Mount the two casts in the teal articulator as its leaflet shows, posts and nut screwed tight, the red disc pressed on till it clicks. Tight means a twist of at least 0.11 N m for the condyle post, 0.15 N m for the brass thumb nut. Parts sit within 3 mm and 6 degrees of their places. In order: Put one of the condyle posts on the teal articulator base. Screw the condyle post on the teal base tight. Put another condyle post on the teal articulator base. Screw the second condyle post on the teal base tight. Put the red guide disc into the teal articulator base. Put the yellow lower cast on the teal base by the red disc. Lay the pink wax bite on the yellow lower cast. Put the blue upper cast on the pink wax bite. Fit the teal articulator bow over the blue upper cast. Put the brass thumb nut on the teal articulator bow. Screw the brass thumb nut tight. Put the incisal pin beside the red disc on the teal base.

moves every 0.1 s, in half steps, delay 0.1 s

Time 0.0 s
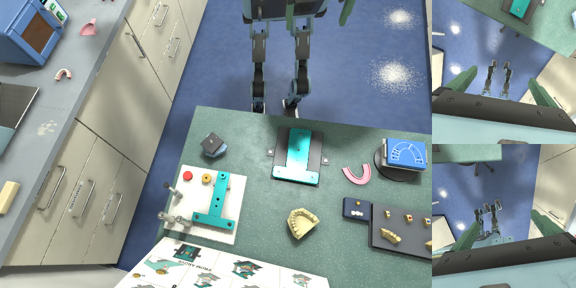C565 R462612409500600501400500505110e417572469 L540622377500600499400500504110e609600388

hold
B505499505
B516498517
B531497533
B545496547
B555496555
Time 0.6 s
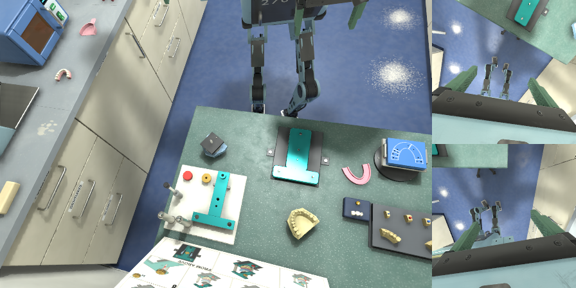C565 R466611396500600500400500498110e417572457 L546622369500600499400500497110e613600385

B558496559
B555496557
B547496549
B535497537
B520498521
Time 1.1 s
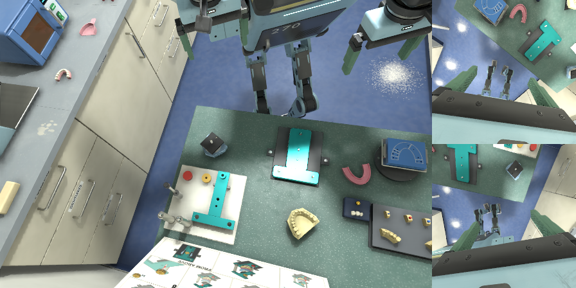C565 R484612353499600501402500479110e424572404 L568623343500600500403500477110e629600373

hold
hold
hold
hold
hold
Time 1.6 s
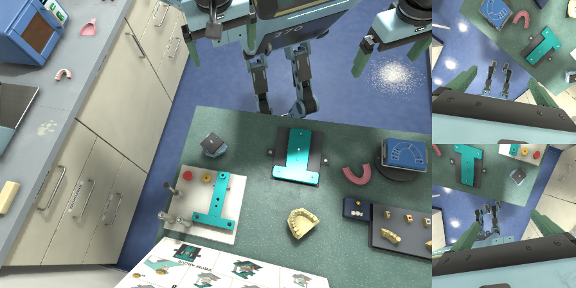C565 R486611351500600500403500476110e426572395 L570622342500600499403500475110e633600372

hold
hold
hold
hold
hold
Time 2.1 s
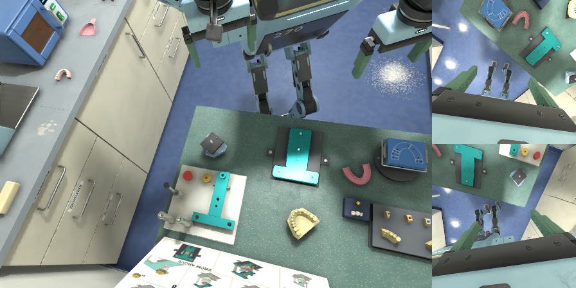C565 R486612350500600501403500476110e426572395 L570622341500600499403500475110e633600372

hold
R497498498
R491496495499502497500
R483494490497504496500
R475492488496506495500e485510515
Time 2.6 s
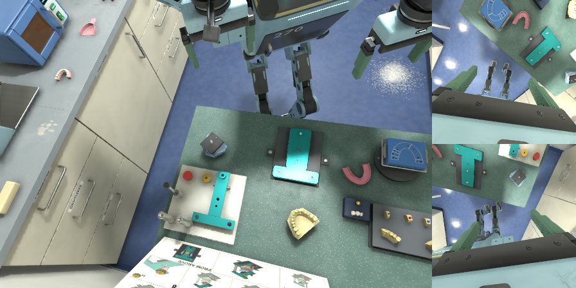C565 R485611349501600500403501477110e425573395 L570622341500600499403500475110e633600372

R468490484495506493500e480514519
R460488482494508490500e475520520
R453490478492510489500e470526520
R445490476493510487500e468532521
R438492475492510486500e466536520
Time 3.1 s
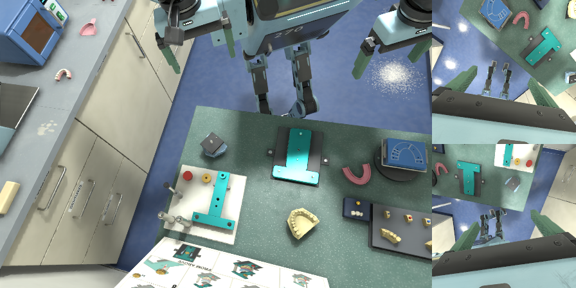C565 R475608344509599494402508484110e419578399 L570622341500600499403500475110e633600372

R431496476492510486500e466542520
R427500475493510484500e465546517
R423506473494510483500e464552515
R420514471494510483500e465556510
R418524470495510484500e467562507
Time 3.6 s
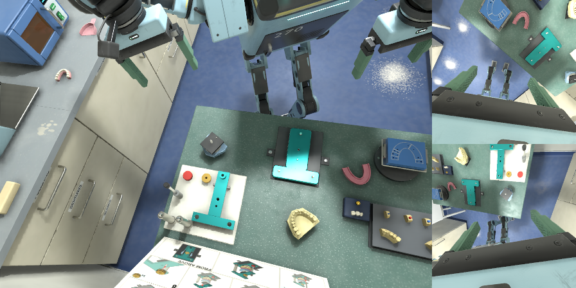C565 R453609336525596486403525493110e408593404 L570622341500600499403500475110e633600372

R421532470495508484500e470566500
R428542469497506485500e473568494
R434550466499504486500
R442558461499500486500
R453564458501498487500e487568470
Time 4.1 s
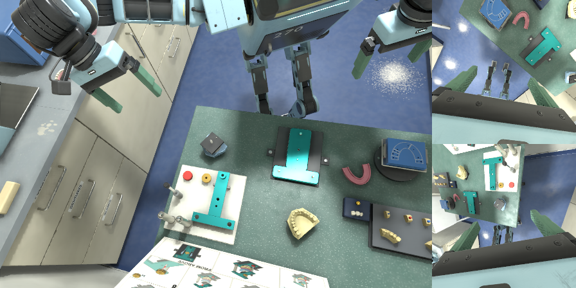C565 R436619329538591482407538497110e402608403 L570622341500600499403500475110e633600372

R465568456503496490500e494564458
R478570453504494493500e498562453
R490570449503490495500e504556452
R501564445502488497500e510544444
R510562446504486500500e516542438
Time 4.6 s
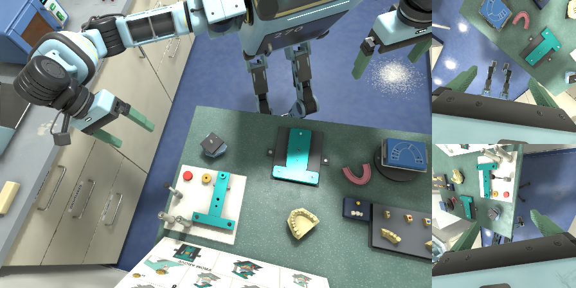C565 R429638316547587487412546492110e400625392 L570622341500600499403500475110e633600372

R518556446503484502500e522530436 Le499498502
R526548446503484506500e523520437
R531540444501482510500e528510433
R535532446502480513500e531500435
R532522451500482516500e532494442
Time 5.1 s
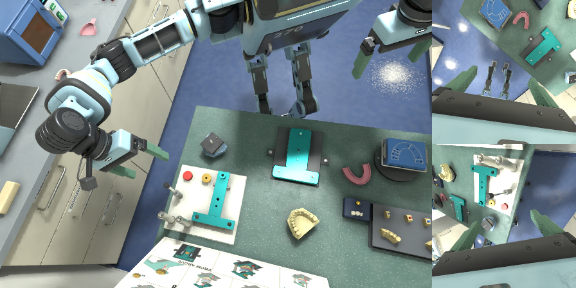C565 R435651301544590497412543479110e407632375 L570622341500600499403500475110e633600372

R531512453499484518500e533484445
R528504458499484518500e533480452
R523496463498484520500e534476455
R519492465497486521500e534472459 Le500498500
R514486467497488521500e533468466 Le498500499
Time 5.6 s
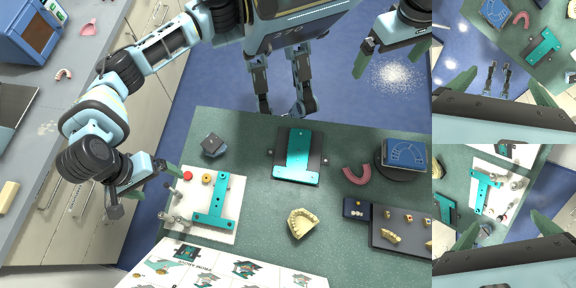C565 R442652290528596503410527465110e416628361 L570622341500600499403500475110e633600372

R511482472497490521500e531468474
R509476475497492519500e528468474
R504476480497492519500e526470478
R503478481497494517500e523472488
R502480485498496515500e521474487
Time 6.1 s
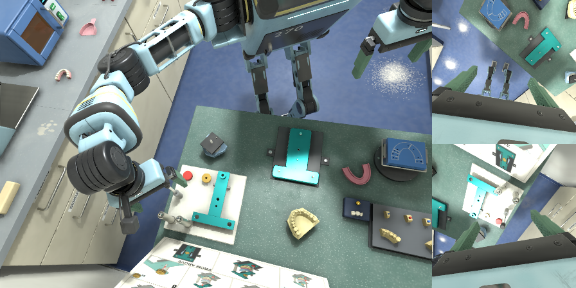C565 R445646282509600502410509456110e425618353 L570623341500600499403500475110e633600372

R500478488498496512500e517478491
R499480490497496510500e512482495
R498490495498498508500e508488498
R500490496e505492498
R501496498499500502500
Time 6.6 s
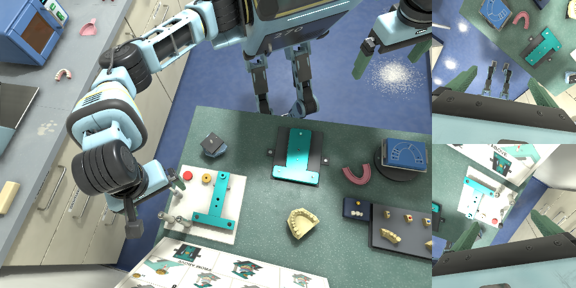C565 R445642280500600500411500454110e428614351 L570623341500600499403500475110e633600372

hold
hold
hold
R506510494500500500486 L510506503
R512522486500500500460 L525512509e527496513
R519536478 L545524518e554490530
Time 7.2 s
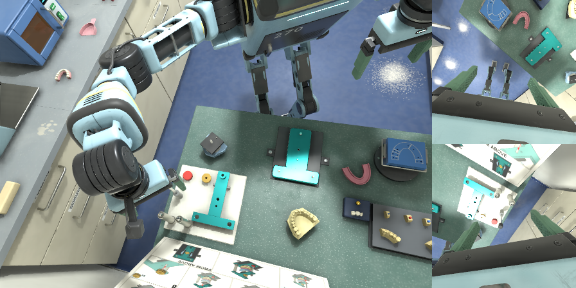C565 R445643280500600500411500454108e429614351 L571623341500600499403500475110e633601372

R523544476502500501460 L564532524e575488546
R523548476502500501464 L571536528e577488554
R519548478499500502474 L570534527e570498551
R513552484 L552526522e551508535
R510554485 L532518513
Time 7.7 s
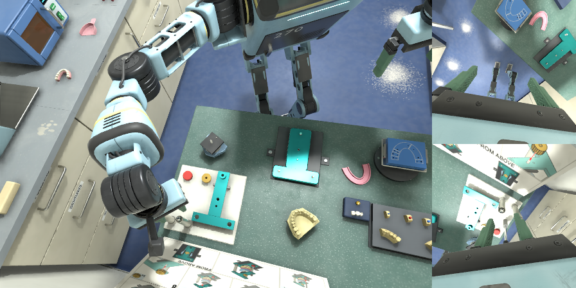C565 R450654274499600501411500454038e433618346 L587631348500600499403500475110e651598383

R506550490 L513508505
R503538495 L504502500
R500518500
hold
R500500500
